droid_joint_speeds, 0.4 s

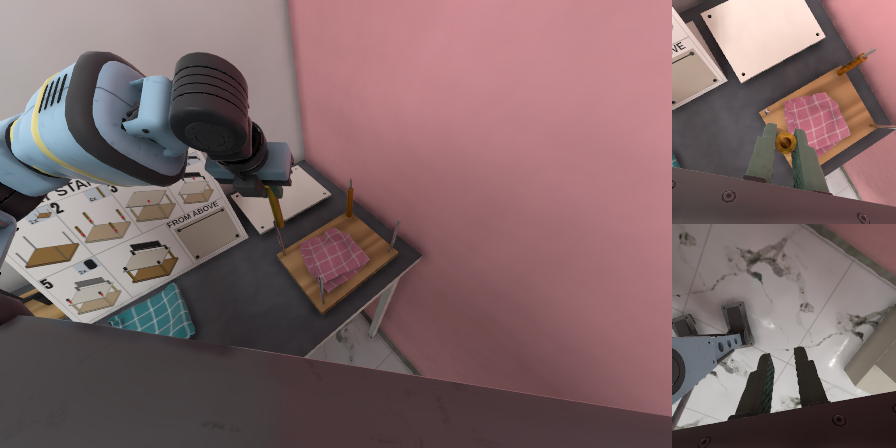R joints 31 47 -105 87 3 -38 99, 64 -316 502, 0 -1 -100, -1 -100 1, 22. L joints 105 44 -74 125 72 -100 82, 457 175 1088, 41 3 -91, 8 -100 1, 17. Torso joints 473. Base. Head 8 50. Camera 145 11 1389, 64 9 -77, 14 -99 0

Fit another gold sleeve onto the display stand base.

[0.00, 0.00, 0.00, 0.00, 0.00, 0.00, 0.00, 0.80, 0.03, -0.77, -0.08, -0.61, -0.15, 0.02, -0.07, 1.00, 0.000, 0.000, 0.000, 0.000, 0.00, 0.00]
